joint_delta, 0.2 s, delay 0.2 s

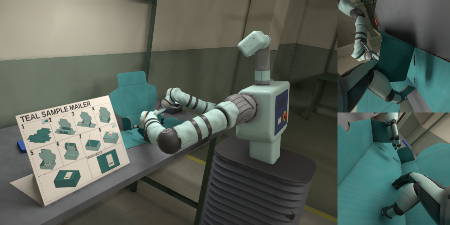R joints 59 15 -27 76 73 -86 6, 591 3 794, 1 0 -100, 51 86 1, 59, tips 10 4 104, 17 77 105, 3 75 105. L joints 41 65 -41 108 78 -24 -69, 579 192 845, 85 -8 -52, 9 100 0, 54, tips 13 -7 105, 18 -73 106, 3 -73 105. Torso joints 178. Base. Camera -279 1414 1441, 47 -82 -32, -84 -53 14

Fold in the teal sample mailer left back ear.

R492496497485495512484499t503500501i500498501m501499501 L532469465431560519416501t500501500i500500500m500500500 T499 B500500500
